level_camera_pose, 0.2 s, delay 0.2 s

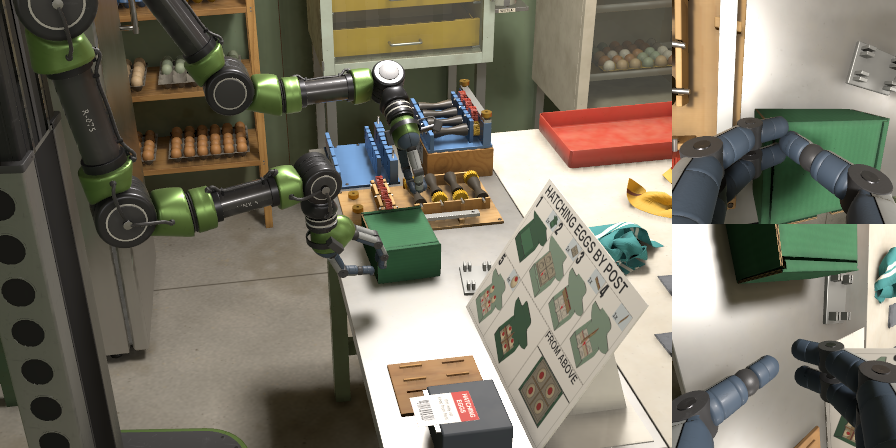R 31 961 1568, 66 72 20, 72 -69 9, 10, tips 0 -13 143, 12 14 145, -12 15 145. L 138 923 1824, 22 94 -27, 13 -30 -94, 0, tips 0 5 143, 12 -6 144, -12 -5 145. Base. Camera 1051, -2 48 87, 100 4 0
R508740642566572520572431509010t500500500i500500500m500500500 L534731706522594473513470406000t500500500i500500500m500500500 B500500500

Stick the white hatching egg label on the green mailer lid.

R509741611576561522561421507018t500494503i500503502m500502502 L525725714513591460528458414004t500506503i500495502m500495502
